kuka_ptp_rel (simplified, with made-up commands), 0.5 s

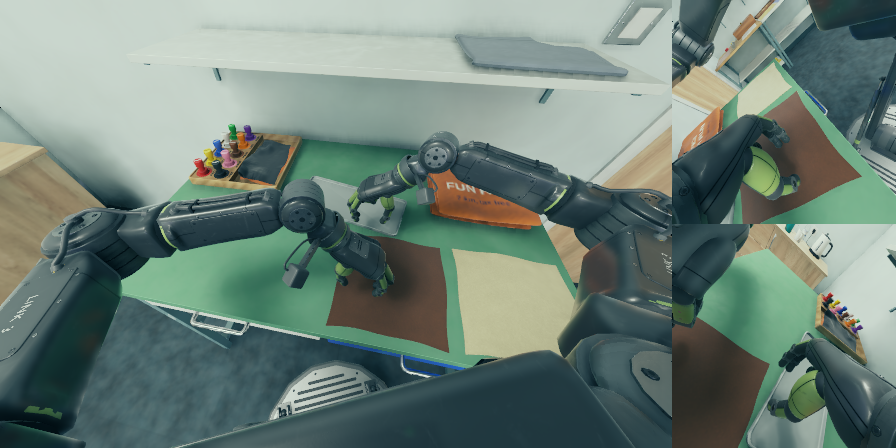R joints 71 60 -71 109 94 -59 -21, 453 -184 69, 0 1 -100, 42 91 1, 51, tips 14 14 125, 23 79 125, 6 80 125, -10 40 66, -21 39 60. L joints 78 14 -85 110 93 -61 -22, 282 -110 65, 1 0 -100, 42 91 0, 50, tips 15 -14 124, 24 -80 125, 7 -80 125, -10 -40 66, -21 -39 59. Torso joints 336. Base. Head -12 50. Camera 96 -20 501, 63 -13 -77, -21 -98 0

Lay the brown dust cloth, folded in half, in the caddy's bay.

R: PTP_REL {A1 0.07, A2 -0.20, A3 -0.05, A4 -0.07, A5 -0.13, A6 -0.07, A7 0.17}
L: PTP_REL {A1 -0.12, A2 0.23, A3 -0.01, A4 0.07, A5 0.02, A6 0.06, A7 -0.21}
L: GRIP(49.9)
SET_base({forward -62.7, left -41.6, turn_left -0.82})
